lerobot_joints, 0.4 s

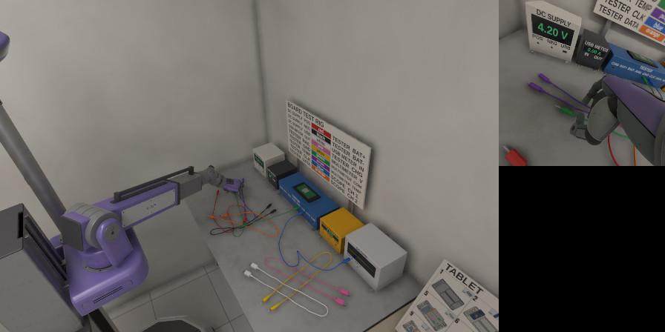R joints -30 69 140 -34 -38 80, 680 317 36, 11 27 -96, 92 -39 0, 6, tips 18 30 104, 18 65 105, 6 36 87, -8 31 78, -18 32 70. Torso joints 697. Base. Camera 169 -889 1098, 37 73 -57, 84 -52 -12
{"j1.pos": -30.4, "j2.pos": 68.9, "j3.pos": 139.5, "j4.pos": -33.5, "j5.pos": -38.4, "j6.pos": 80.3, "grip.pos": 6, "thumb_x.pos": 17.5, "thumb_y.pos": 30.0, "thumb_z.pos": 103.7, "index_x.pos": 17.8, "index_y.pos": 65.5, "index_z.pos": 105.1, "middle_x.pos": 6.4, "middle_y.pos": 36.3, "middle_z.pos": 86.9, "ring_x.pos": -8.5, "ring_y.pos": 31.4, "ring_z.pos": 78.1, "little_x.pos": -18.2, "little_y.pos": 32.3, "little_z.pos": 70.1, "t1.pos": 697.2, "forward.pos": 0.0, "left.pos": 0.0, "turn_left.pos": 0.0}

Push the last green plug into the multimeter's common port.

{"j1.pos": -31.3, "j2.pos": 67.1, "j3.pos": 163.2, "j4.pos": -35.4, "j5.pos": -37.4, "j6.pos": 83.1, "grip.pos": 6, "thumb_x.pos": 17.6, "thumb_y.pos": 29.9, "thumb_z.pos": 103.7, "index_x.pos": 18.0, "index_y.pos": 65.1, "index_z.pos": 104.9, "middle_x.pos": 6.2, "middle_y.pos": 35.8, "middle_z.pos": 86.7, "ring_x.pos": -8.5, "ring_y.pos": 31.3, "ring_z.pos": 77.6, "little_x.pos": -17.6, "little_y.pos": 32.2, "little_z.pos": 70.5, "t1.pos": 697.2, "forward.pos": 0.0, "left.pos": 0.0, "turn_left.pos": 0.0}
